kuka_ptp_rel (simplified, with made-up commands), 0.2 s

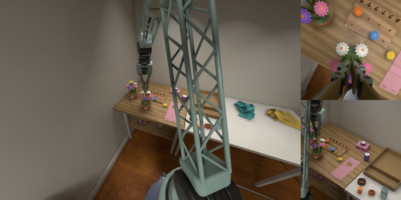R joints 12 30 104 0 46 17, 747 -147 233, 0 1 -100, -48 -88 0, 4. Torso joints 101. Base. Head -28 40. Camera 55 170 740, 68 -36 -64, -47 -88 0

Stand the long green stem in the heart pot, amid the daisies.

PTP_REL {A1 -0.01, A2 0.21, A3 0.19, A4 0.00, A5 -0.40, A6 0.01}
GRIP(0.0)
